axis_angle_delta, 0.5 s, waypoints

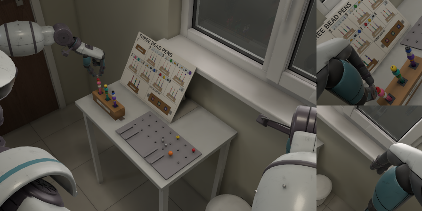R 594 -582 1175, -1 0 -100, 100 0 -1, 119, tips 21 -14 152, 30 130 154, 6 130 155. L 767 390 898, 4 -2 -100, -81 59 -4, 1, tips 22 -42 153, 25 -69 155, 9 -56 78. Base. Camera -16 -640 1823, 57 47 -67, 64 -77 0

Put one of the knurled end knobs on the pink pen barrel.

right position: 0.0 0.0 0.0
left position: 0.0 0.0 -0.5; gripper: 0.0; thumb: 0.2 -0.9 -0.2; index: 0.1 0.7 -0.2; middle: 0.0 0.0 0.0
base: 0.0 0.0 0.0
